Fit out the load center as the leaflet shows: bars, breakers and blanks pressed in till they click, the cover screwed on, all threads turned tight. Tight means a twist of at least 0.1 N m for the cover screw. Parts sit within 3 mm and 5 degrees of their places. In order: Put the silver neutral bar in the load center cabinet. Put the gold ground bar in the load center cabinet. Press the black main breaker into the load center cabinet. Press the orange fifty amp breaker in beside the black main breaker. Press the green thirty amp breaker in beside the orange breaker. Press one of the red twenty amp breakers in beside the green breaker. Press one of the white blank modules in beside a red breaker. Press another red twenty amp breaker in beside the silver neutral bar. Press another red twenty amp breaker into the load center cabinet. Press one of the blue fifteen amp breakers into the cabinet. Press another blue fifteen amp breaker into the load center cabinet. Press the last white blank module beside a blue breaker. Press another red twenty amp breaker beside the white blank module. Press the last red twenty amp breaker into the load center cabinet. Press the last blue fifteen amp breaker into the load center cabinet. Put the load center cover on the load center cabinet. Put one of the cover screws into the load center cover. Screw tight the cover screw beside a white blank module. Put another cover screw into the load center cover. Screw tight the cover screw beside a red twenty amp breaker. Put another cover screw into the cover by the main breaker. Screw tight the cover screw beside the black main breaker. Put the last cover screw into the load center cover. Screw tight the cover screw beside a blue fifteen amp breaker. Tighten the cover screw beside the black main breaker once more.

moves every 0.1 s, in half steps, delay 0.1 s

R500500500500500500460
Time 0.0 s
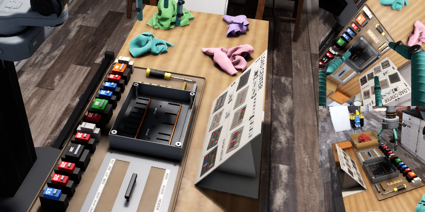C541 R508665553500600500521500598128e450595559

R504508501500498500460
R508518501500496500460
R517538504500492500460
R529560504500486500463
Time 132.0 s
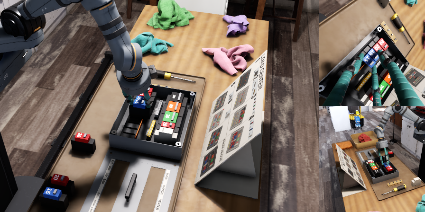C541 R492726520510588546519453586051e452614502

hold
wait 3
R500508500
R500514500
R500516500
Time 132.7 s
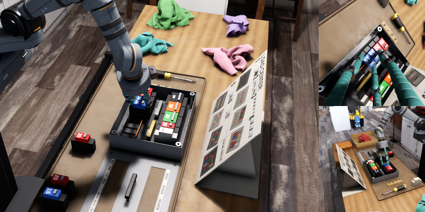C541 R492726520510588546519453586051e453614502

R500520500
R500522500
R500522500
hold
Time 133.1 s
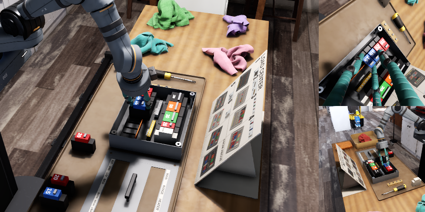C541 R492727520510588546519453586051e453615501

hold
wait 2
R500510500
R500500500500498500514
R500498500
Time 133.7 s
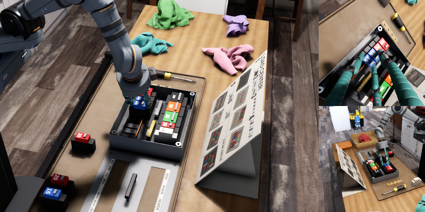C541 R492727520510588546519453586051e453615501

hold
hold
hold
hold
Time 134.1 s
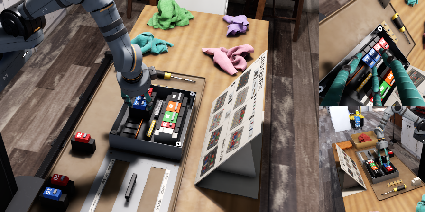C541 R492727520510588546518453586065e453615502

R500488500
R500472500
R498450502
R499436506500500500497
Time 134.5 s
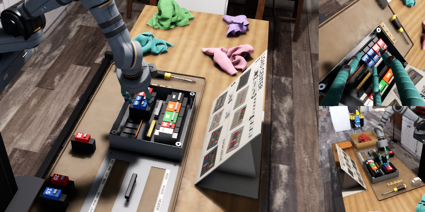C541 R492721520510588546518453586065e450611503

R494440525
R487458548
R481480578500500500500
R478494594
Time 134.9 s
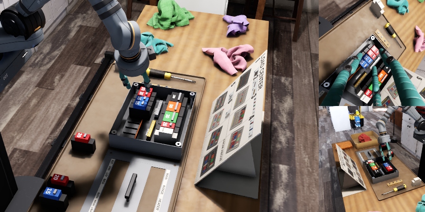C541 R490711530510588546519453586062e444603512

R475500601
R474500599
R474500599
R475500601
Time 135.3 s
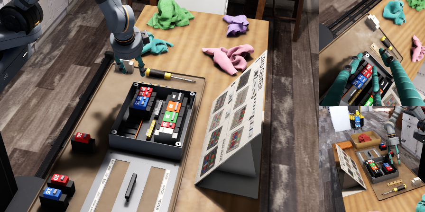C541 R485711549510588546519453586062e441601523

R473500603
R473500601
R475502601
R476504597
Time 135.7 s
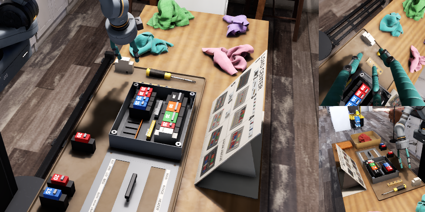C541 R479711571510588545519453586062e436599537

R477512588e481510562
R479518578
R484526557500502500500
R491532538
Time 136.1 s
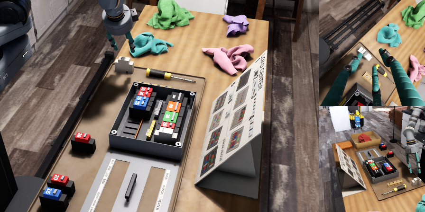C541 R473714589510589545519453586062e432601550

R496528517
R499518506
R500508500
hold
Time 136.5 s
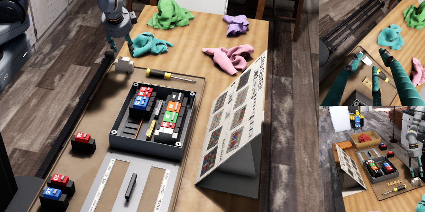C541 R473720593510589545519454586062e434604555

hold
hold
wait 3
R500512500500498500500
R500526500
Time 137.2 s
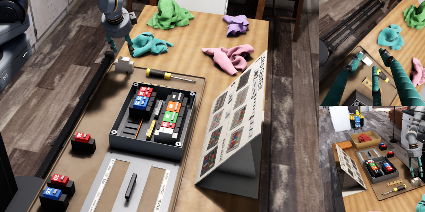C541 R473721593510588545519453586062e435605555

R500536500
R500538500
R500530500
R500520500
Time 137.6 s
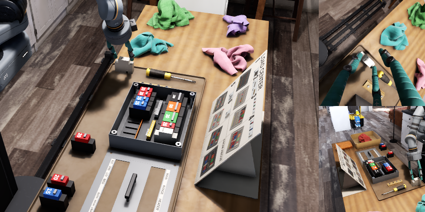C541 R473728593510588546519453586062e438610556

hold
R500502500
hold
hold
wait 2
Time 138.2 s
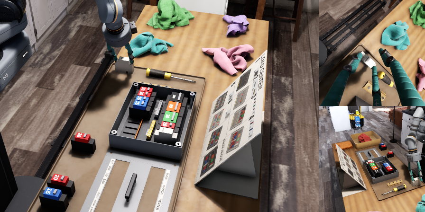C541 R473729593510588546519453586062e439611556

hold
R500502500502500500460
R500502500502500500460
R500502500500500500460
R500500500500500500460
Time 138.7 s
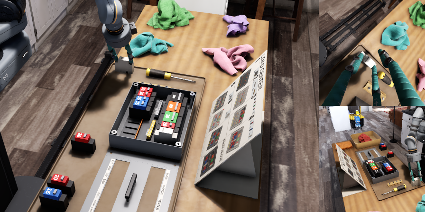C541 R473729593510588546519453586052e439612555

R500502500500500500460
R500502500500500500460
R500500500500500500460
R500498500
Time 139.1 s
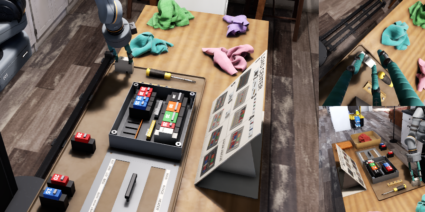C541 R473730593510588546518453586051e439612555

R500486500
R499468496
R502440488
R505420477
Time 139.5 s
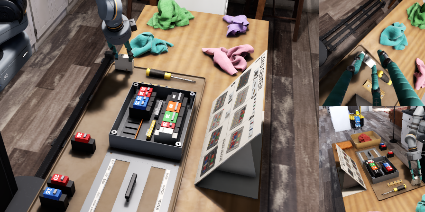C541 R473722592511588546519453586051e435606554

R507418454
R512426431
R517452411
R521474398
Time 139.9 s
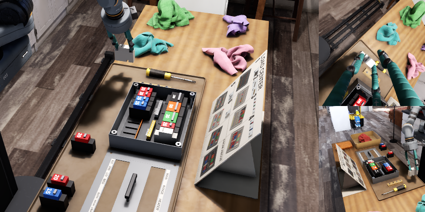C541 R475707578511588546518453586051e430597544

R523490394
R522498392
R520502392
R520500390
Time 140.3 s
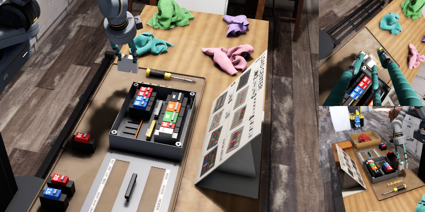C541 R480706558510588547519452586051e433596533

R520500392
R521502394
R521502394
R519500396
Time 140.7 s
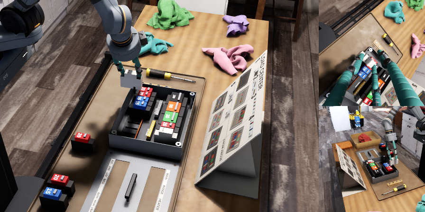C541 R485706531510588547519452586051e439599513

R518500402
R517502411
R516510429
R513524454
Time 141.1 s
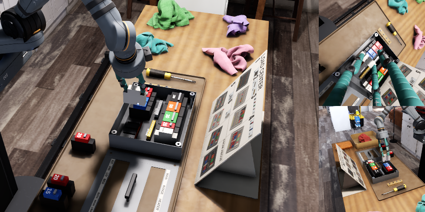C541 R488706513510588547519452586051e442602503

R510544484
R507558507
R505560518
R503552518
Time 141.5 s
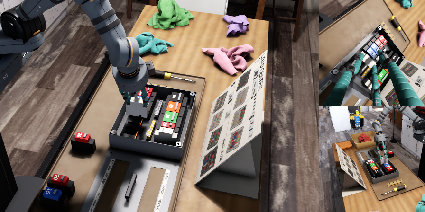C541 R491716511510588547518452586051e448608497

R502536514
R501522508
R501510504
hold
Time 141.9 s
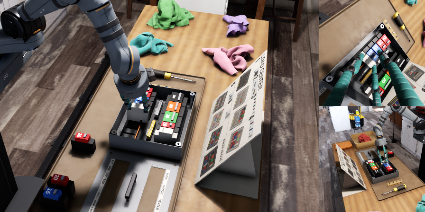C541 R491724514510588546519452586051e451613497

hold
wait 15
R500502500
R500504500
R500504500
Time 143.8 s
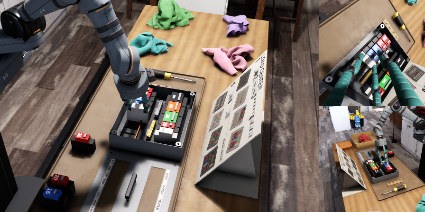C541 R491724514510588546519453586051e451613497

R500504500
R500504500
R500504500
R500504500
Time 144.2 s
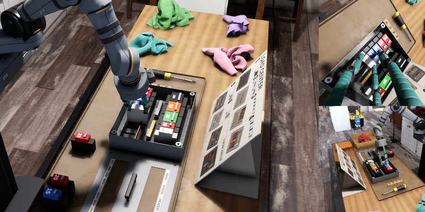C541 R491725514510588546519453586051e452613497

R500506500
hold
hold
hold
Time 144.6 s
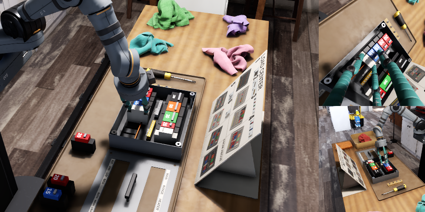C541 R491726514510588546519453586051e452614497

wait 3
R500508500
R500514500
R500516500
R500522500
R500524500
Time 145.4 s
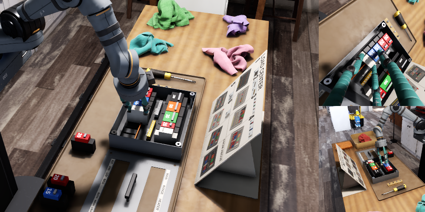C541 R491726514511588547519452586051e453615496

R500526500
hold
hold
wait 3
R500514500
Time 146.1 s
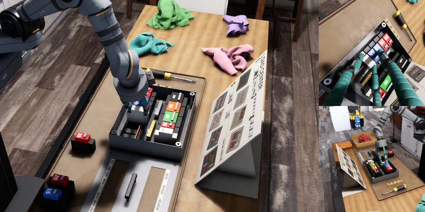C541 R491726514510588547519452586051e453615496

R500502500498500500514
R500500500
R500500500500500500500
hold
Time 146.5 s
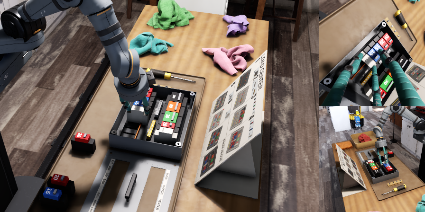C541 R491727514510588546519453586065e452614497

hold
hold
hold
R500488500
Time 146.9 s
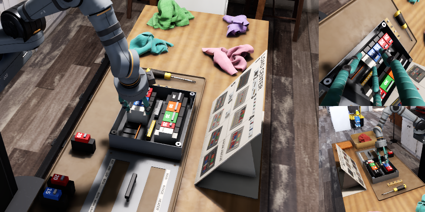C541 R491726514510588546519453586065e452614497

R500474500
R498464498
R491460495500500500497
R475472481
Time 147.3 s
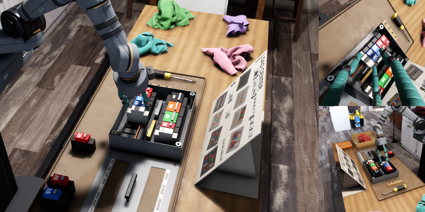C541 R491721513510588546519453586065e450611498

R453488467
R434496449
R422498441e458488464
R416500438
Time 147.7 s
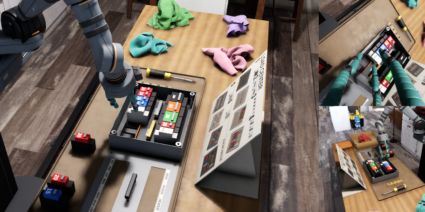C541 R477717503511588546519453586062e441606492

R416502442
R418502437
R420502439
R430502448
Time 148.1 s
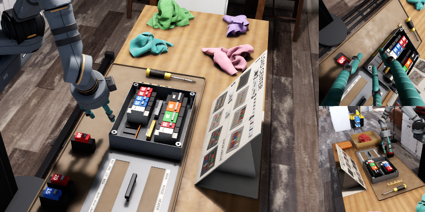C541 R460718490511588546519452586062e432603482

R439502457498500502500
R455504466
R468506474
R482510487
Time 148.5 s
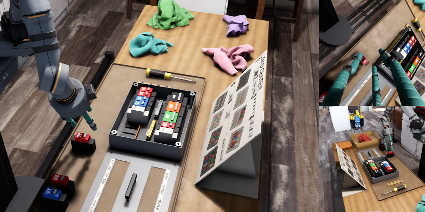C541 R449718482511588546519453586062e426603475

R493510495
R498508500
hold
R500500500
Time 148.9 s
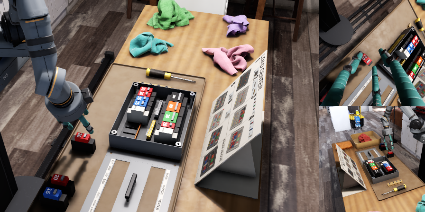C541 R448720481511588546519453586062e426604474

hold
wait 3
R500512502500498502500
R500526502
R500538502500498500500
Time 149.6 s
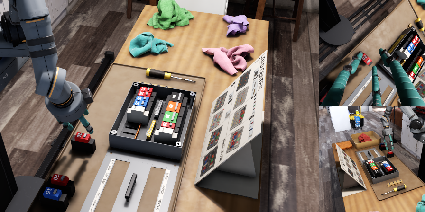C541 R448721482509588546519453586062e427606473

R500540500
R500532500
R500520500
R500508500
